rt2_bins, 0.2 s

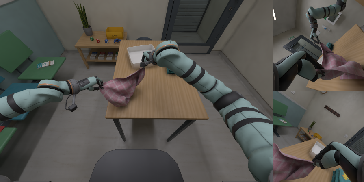R 551 -35 1046, 17 23 -96, 96 19 22, 0, tips 12 33 105, 18 37 104, 3 39 106. L 445 179 998, 40 -29 -87, -52 71 -48, 0, tips 12 -29 104, 18 -36 103, 6 -37 105. Base. Head 0 48. Camera 117 1 1400, 60 0 -80, 0 -100 0

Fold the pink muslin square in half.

0 128 124 138 131 123 130 255 128 128 128 128 128 128 128 128 128 136 129 140 133 124 117 255 128 129 128 128 129 128 128 128 128 128 128 128 128 128
